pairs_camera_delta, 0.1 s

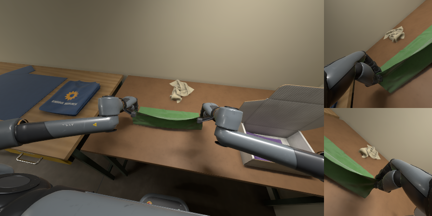R 218 50 621, 0 54 84, 5 -84 54, 0, tips 16 42 124, 24 53 126, 6 50 126, -13 47 121. L -153 19 658, 4 56 82, -23 81 -54, 0, tips 16 -37 124, 24 -52 125, 6 -50 126, -13 -48 121. Base. Head 9 49. Camera 625, 0 -66 -75

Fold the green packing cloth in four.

R: position x=+2 y=-9 z=+18 rotation rx=-6.0 ry=-0.4 rz=+0.3 thumb thumb_x=+4 thumb_y=+21 thumb_z=-8 index index_x=-1 index_y=-14 index_z=-5 middle middle_x=+0 middle_y=-8 middle_z=-5 ring ring_x=+0 ring_y=+0 ring_z=+0 | L: position x=+3 y=-8 z=+19 rotation rx=-5.5 ry=-1.1 rz=+1.0 grip=+1 thumb thumb_x=+3 thumb_y=-20 thumb_z=-8 index index_x=-1 index_y=+14 index_z=-6 middle middle_x=+0 middle_y=+8 middle_z=-4 ring ring_x=-1 ring_y=-1 ring_z=+0 | base forward=+0 left=+0 turn_left=+0.0
